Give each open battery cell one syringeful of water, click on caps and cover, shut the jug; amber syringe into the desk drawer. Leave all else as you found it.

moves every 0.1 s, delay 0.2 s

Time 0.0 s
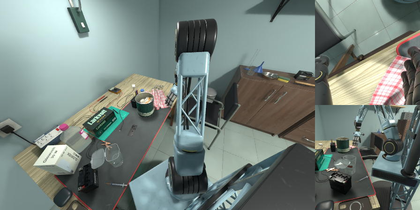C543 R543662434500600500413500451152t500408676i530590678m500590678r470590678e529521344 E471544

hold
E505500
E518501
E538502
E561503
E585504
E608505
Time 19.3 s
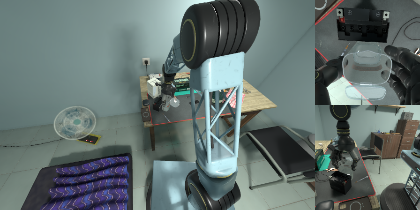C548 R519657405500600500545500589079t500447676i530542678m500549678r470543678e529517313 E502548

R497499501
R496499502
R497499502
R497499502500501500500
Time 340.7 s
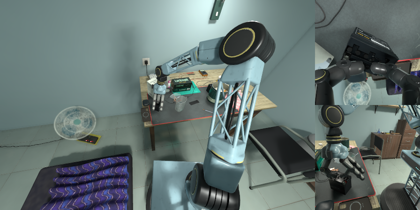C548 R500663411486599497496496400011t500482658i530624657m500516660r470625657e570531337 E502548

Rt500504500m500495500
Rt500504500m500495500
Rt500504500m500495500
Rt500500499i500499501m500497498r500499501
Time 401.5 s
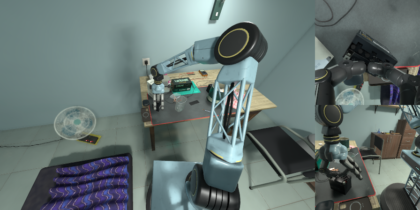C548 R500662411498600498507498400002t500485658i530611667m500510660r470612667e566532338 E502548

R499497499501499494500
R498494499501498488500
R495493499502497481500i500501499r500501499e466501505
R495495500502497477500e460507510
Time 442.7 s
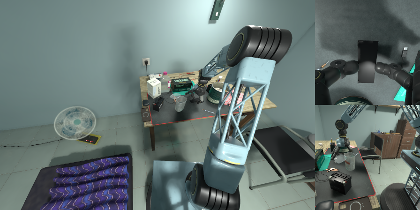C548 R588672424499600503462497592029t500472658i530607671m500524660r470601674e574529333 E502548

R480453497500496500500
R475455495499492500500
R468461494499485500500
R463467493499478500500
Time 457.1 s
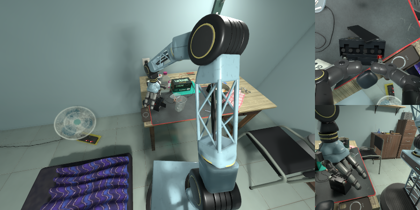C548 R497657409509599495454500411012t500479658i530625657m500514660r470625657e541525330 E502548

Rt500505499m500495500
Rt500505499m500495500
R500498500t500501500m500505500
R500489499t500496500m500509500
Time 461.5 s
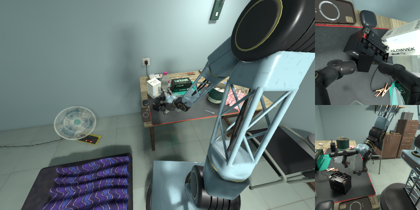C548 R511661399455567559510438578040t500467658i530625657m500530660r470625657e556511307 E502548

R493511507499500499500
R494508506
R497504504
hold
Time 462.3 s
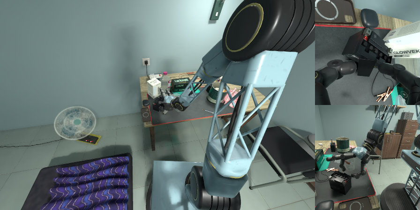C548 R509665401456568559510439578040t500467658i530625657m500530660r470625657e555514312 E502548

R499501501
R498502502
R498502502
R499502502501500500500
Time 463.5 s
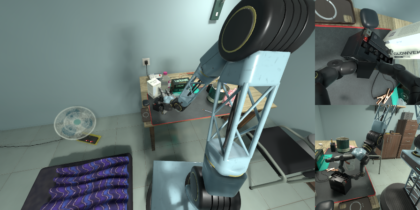C548 R508667403456568559510438578040t500467658i530625657m500530660r470625657e554515315 E502548

Rt500507500m500495500
Rm500495500
Rt500498500m500499500
Rt500499499i500498502m500497499r500498502
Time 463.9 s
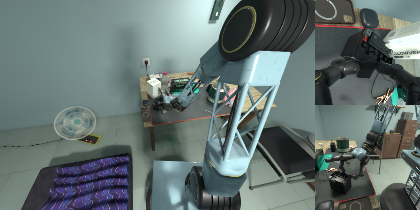C548 R508667402456568559510438578030t500473658i530625657m500526660r470625657e554515315 E502548

Rt500501498i500493506m500494497r500493506
hold
Rt500504498i500492506m500494498r500492506
Ri500492506m500496499r500492506
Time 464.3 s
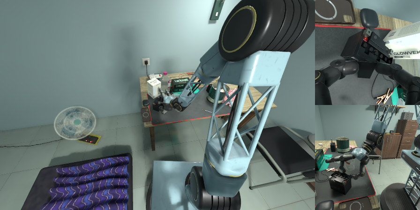C548 R508667402456568559510438578030t500471658i530619661m500524659r470620661e554515315 E502548

Rt500502499i500492506m500498500r500492506
Ri500492505r500492505
Ri500496502r500495503
Rr500498501
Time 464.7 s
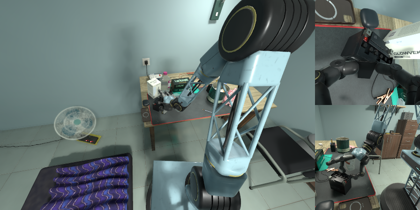C548 R508667402456568559510438578030t500472658i530610668m500525660r470610668e554515315 E502548

hold
Ri500502499r500502499
hold
hold
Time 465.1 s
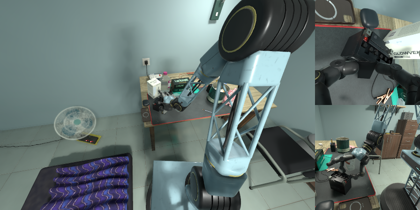C548 R508667402456567559510438578030t500472658i530609669m500525660r470608669e554515315 E502548

R500499500
R500496500
R500494500
R501493499
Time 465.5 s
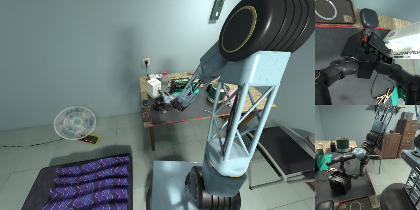C548 R508666402456568559510438578030t500472658i530610668m500525660r470610668e554515314 E502548

R501493499
R501493500
R501495500
hold
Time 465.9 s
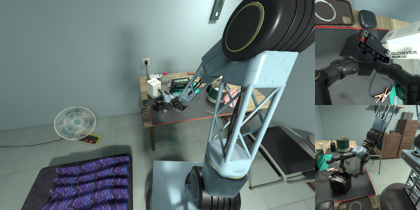C548 R508663402456567559510438578029t500472658i530610668m500525660r470610668e554513311 E502548

hold
hold
hold
hold
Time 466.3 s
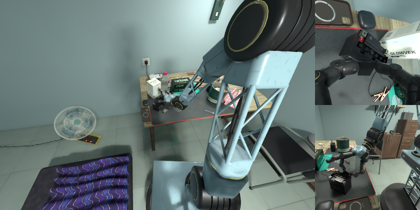C548 R508663402456568559510438578029t500472658i530610668m500525660r470610668e554513310 E502548

Re492500499
Re488499498
Re488499498
Re490499498
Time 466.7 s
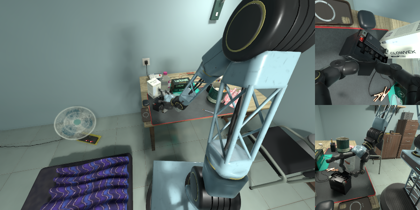C548 R508663402456568559510438578029t500472658i530610668m500525660r470610668e552513310 E502548

Re489499498
R499499500e489500498
Re489500498
Re489500499
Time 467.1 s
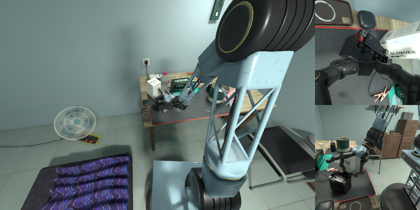C548 R508663402456568559510438578029t500472658i530610668m500525660r470610668e548512310 E502548

Re489500499
Re489500499
R500499500500501500500
R499495500497502500500e496497492
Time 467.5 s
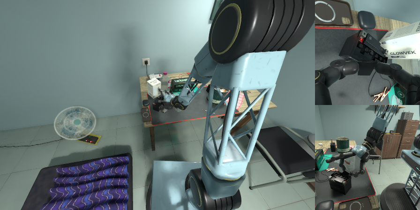C548 R508663402456568559510438578029t500472658i530610668m500525660r470610668e543512309 E502548

R498490500495504500500
R495488501491506500500
R494490501489508500500t500502500m500496499
R495491502489508499500t500503499i500498501m500496498r500498501
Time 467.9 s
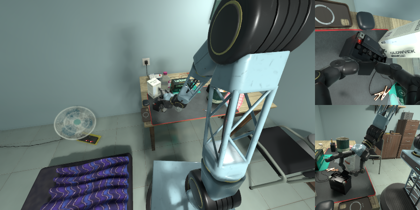C548 R507660402458571556514444582029t500472658i530610668m500524660r470610668e543511305 E502548

R494493501490507499500i500495503m500495498r500495503
R495494501492505500500t500504499i500493504m500494498r500494504
R497495502494504500500i500492505r500492504
R497496501494504500500i500492504m500495498r500494503
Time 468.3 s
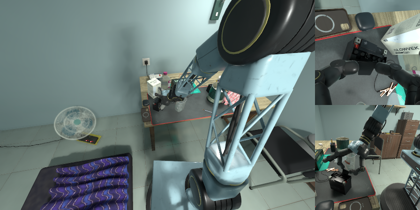C548 R505657403464579550522456587029t500472658i530606671m500524660r470606671e547509301 E502548

R497496501494504500500t500503499i500497502
R497497501494504500500t500502499i500503498m500497498r500503499
R497497500495504500500i500507496r500506497
R496496500495504499500i500507496r500507496
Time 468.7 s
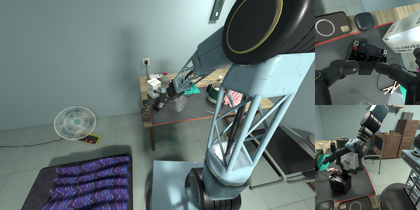C548 R504655403467583545527463589029t500472658i530601674m500524660r470601673e547509300 E502548

R496496500494503498500i500506497m500497499
R496495500493501497500i500504498r500504497e483500496
R496495499492500496500e486501498
R497494497492496493500i500501499e487501498
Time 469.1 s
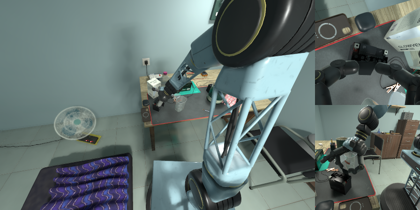C548 R503654403470587539529469591029t500472658i530609669m500524660r470608669e540508299 E502548

R496494496492493490500e487501499
R496494496492491489500i500499500m500496498e489502502
R497494496492491489500t500503499i500497501m500495498r500498502e492502504
R497495496493491489500i500495503r500495503e494503505
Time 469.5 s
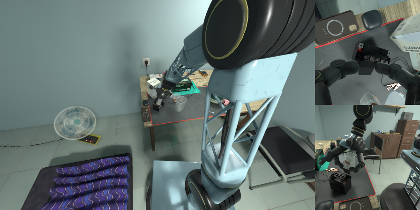C548 R501652401478594527519477595029t500472658i530609668m500524660r470609668e536509298 E502548

R498496497495493491500i500494504m500494498r500493504e496503505
R498498498497496495500t500504498i500494504r500493504
Rt500503499i500494503m500496499r500494503
R500500500t500502499i500499500m500497499r500499500
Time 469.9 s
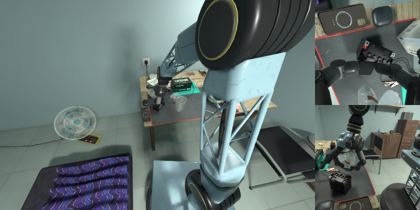C548 R501650400487597519507482598029t500472658i530603672m500524660r470603672e534510300 E502548

Ri500505497r500504498
Ri500508496r500507496
R500499499500494498500i500507496r500507496
R500498498500486496500
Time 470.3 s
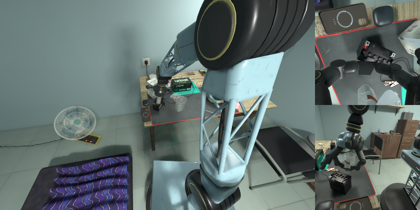C548 R501650400487597518507483598029t500472658i530605671m500524660r470604671e534510300 E502548

R500497497500482495500
R500497497501481495500
R500497498501480495500t500503499i500499501m500496498r500500501
R500498498500480494500i500497502m500495498r500497502
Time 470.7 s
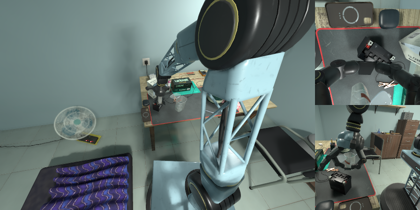C548 R501649399489598516484482597029t500472658i530609669m500524660r470609669e535510300 E502548

R499499500499480494500t500504498i500495503r500494503
R498500501499480495500i500493504m500494497r500495503
R499500502499480495500i500492504r500493504
R498501502500481495500i500493504r500493504
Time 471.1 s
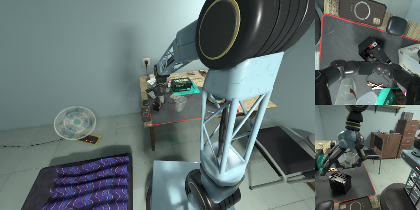C548 R500648398493599513456485588029t500472658i530604672m500524660r470604672e535510301 E502548

R498501502501481494500i500494503
R498502502502481494500
R499503502504482493500r500497501
R499505502506483492500
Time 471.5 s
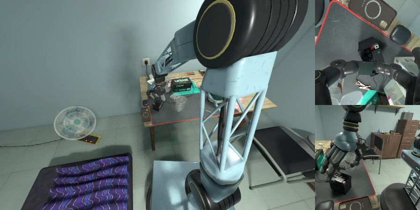C548 R500649399497599513432489573029t500472658i530596676m500524660r470598675e534511303 E502548

R498506501508484491500
R498506501509484491500
R499505501508485491500
R500504501507487492500e498499497
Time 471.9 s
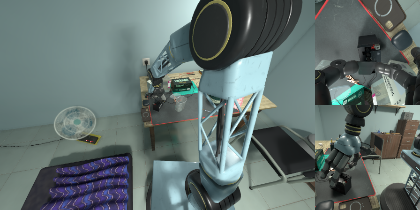C548 R499651400504597522416492553029t500472658i530596676m500524660r470595676e532511302 E502548

R500503501505492495500e501499499
Ri500499500m500495498
R499500500t500503498i500501500m500496498r500501499
Rt500502499i500505497m500497499r500505497
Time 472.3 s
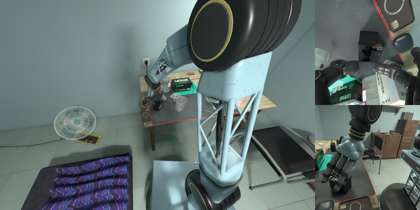C548 R499653401508595530409495542029t500472658i530595676m500524660r470595676e531511301 E502548

Ri500509495r500509495
R501501500i500510495r500510495
R501504500501499499500i500509496r500509496
R501507500502499499500e500502504
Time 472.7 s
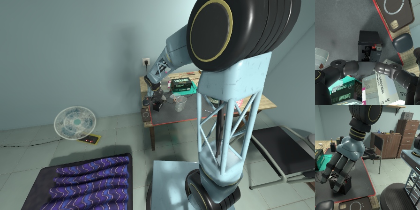C548 R499653401508595530409495542029t500472658i530604672m500524660r470603672e531511301 E502548

R500508500502499499500i500503498r500503498e500502505
R501508500502500499500e500502505
R501508500501500499500
R501506500
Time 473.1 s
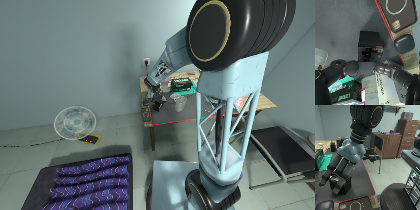C548 R499656401509594532409495541029t500472658i530609669m500524660r470609669e531511303 E502548

R501503501
hold
R500500500
hold
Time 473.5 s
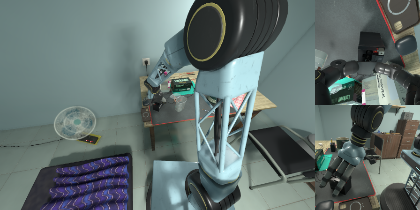C548 R500658401510594533409495541029t500472658i530610668m500524660r470609668e530512304 E502548

hold
R500501500499500500500
R499503499497500501500
R499505499496499502500
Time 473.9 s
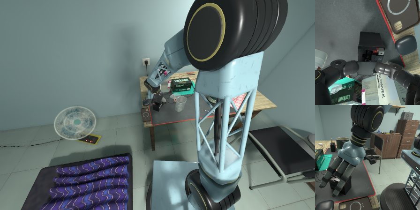C548 R500658401510594532409496541029t500472658i530610668m500524660r470609668e530512304 E502548

R500505500496499502500
R501506500495500502500
R500506499494500502500
R500506500494500502500
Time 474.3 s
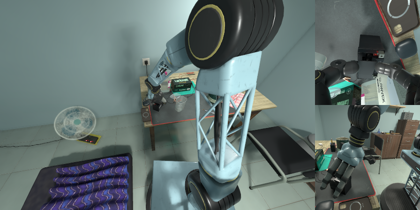C548 R499660401507596527409496540029t500472658i530610668m500524660r470609668e532513308 E502548

R500505500495500503500
R501503500496500502500
hold
hold
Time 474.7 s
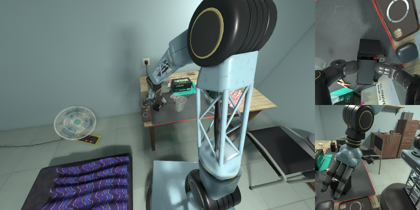C548 R499662400505598520409496541029t500472658i530610668m500524660r470609668e535515311 E502548

hold
R500500500
R500500500499501501500
R500501501498502501500
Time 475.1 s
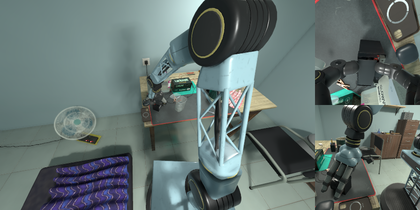C548 R499662400504598519409496541029t500472658i530610668m500524660r470609668e535515312 E502548

R501502502496502502500
R500502502495503502500
R501501501496503502500
R500501500
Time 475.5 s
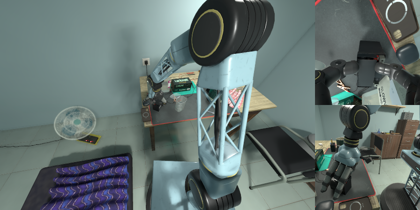C548 R499663401503599515410496544029t500472658i530610668m500524660r470609668e536516314 E502548

hold
hold
Rt500502499m500497499r500501500
Rt500502499m500498499
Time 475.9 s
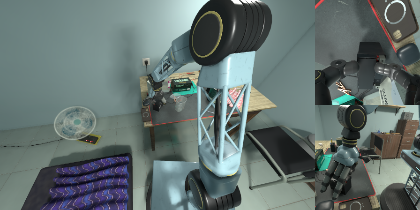C548 R499663401502599513411496545026t500473658i530610668m500522659r470609668e536516315 E502548

Rt500502501i500515489m500499501r500515489
Rt500504501m500496501
Rt500504501
Rt500505500m500495500
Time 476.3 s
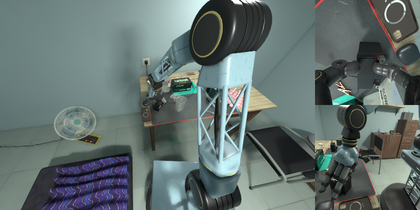C548 R499663401502599513411496545021t500476658i530621660m500520660r470621660e536516315 E502548

Rt500504500m500495500
Rt500504500m500495500
Rt500504499m500495500
Rt500504499m500495500
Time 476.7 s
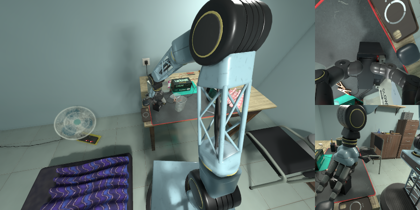C548 R499663401502599513411496545010t500480658i530623659m500514660r470624657e536516315 E502548

Rt500504500m500495500
Rt500504500m500496500
R500498502499500500500t500499500m500506500
R501496506498500502500t500497500m500508500
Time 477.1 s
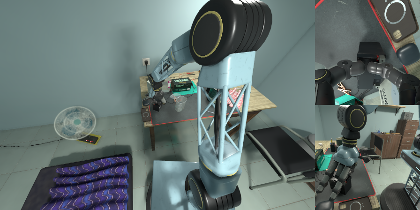C548 R499663401502599513411496545000t500485658i530623659m500508660r470624657e536516315 E502548

R502494511497499504500
R502496515496499505500
R502499519496499506500
R502501519495500506500t500499500m500501500
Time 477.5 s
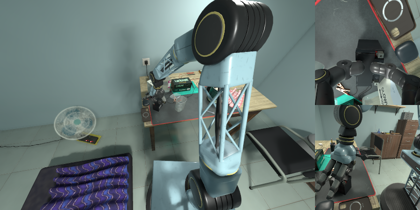C548 R500661405498600509411494544010t500482658i530623659m500516660r470624657e540517318 E502548

R503501516496500505500
R501502509498500503500
R500504503
R500505500500500501500
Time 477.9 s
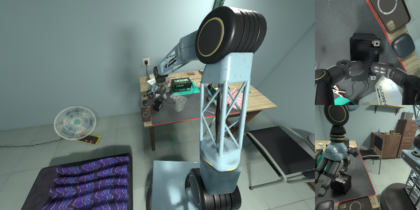C548 R500662411491600504411491544012t500482658i530623659m500516660r470624657e544521325 E502548

R500505500
R500505500
R500505499
R500507500
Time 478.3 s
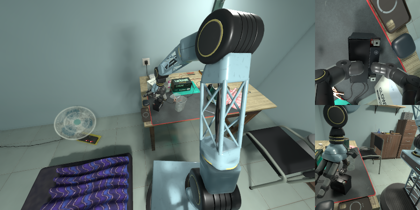C548 R500663411491599504411490544012t500482657i530623659m500517660r470624657e544522326 E502548

R500509500
R499510500
R499510500t500498503
Rt500497504
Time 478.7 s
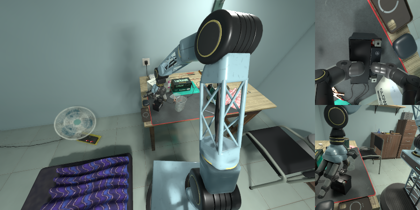C548 R500664411491600504411490544010t500483655i530623659m500516660r470624657e544522327 E502548

Rt500497505
Rt500496506m500500501
Rt500496507
hold
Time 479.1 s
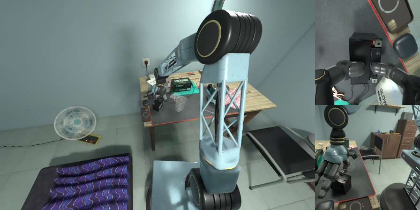C548 R500664411491600504411490544010t500483655i530623659m500516659r470624657e544522327 E502548

Rt500495506
R498504500t500500503m500497500
R497497501t500498502m500498499
R497486501501500501500t500501501i500498501m500495498r500497503
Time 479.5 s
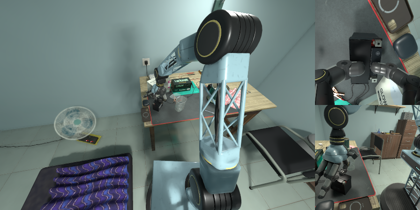C548 R500664411491600504411491544010t500483656i530623659m500516660r470624657e544522326 E502548

R498475500t500503499i500493505m500494497r500492507
R505464498501502501500t500503499i500491507m500495498r500491508
R512458497500504501500t500499501i500498501m500502502r500496503
R520462498499514500500t500500502i500509493r500506494
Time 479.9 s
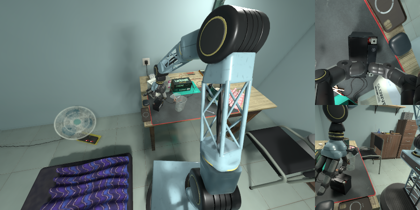C548 R500655411491599505411489545002t500484656i530612667m500510658r470618663e545519321 E502548

R525471499499526499500i500512491
R527484502498534498500r500507494
R526490503498535499500
R523495506498535499500i500505496
